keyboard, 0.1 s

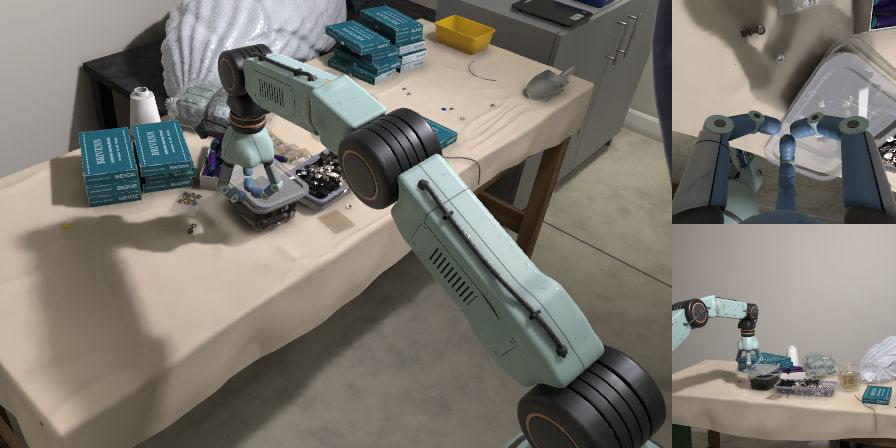R -113 715 981, -1 100 1, 77 1 64, 11, tips 0 -12 133, 11 10 129, -9 10 129. Camera 796, 4 62 79, 100 -7 0

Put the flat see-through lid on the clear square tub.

> d4 w3 x11
